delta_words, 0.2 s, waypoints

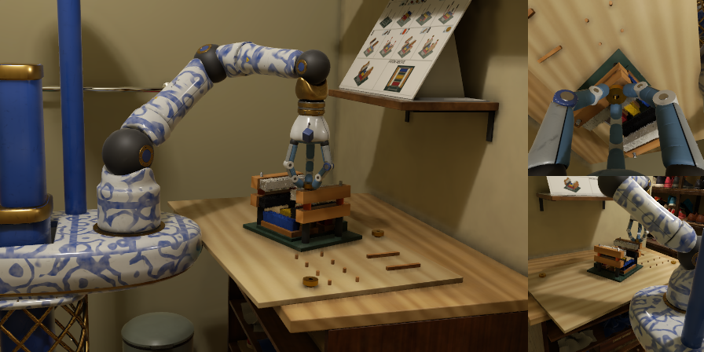R 106 278 1350, 0 100 0, -80 0 61, 23, tips 0 -19 146, 17 10 146, -17 10 147. Base. Camera 445, 0 20 98, 100 -3 0

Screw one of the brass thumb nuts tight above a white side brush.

R left 1 ccw 2 close 15t500509496i489495495m511494495 B500500500
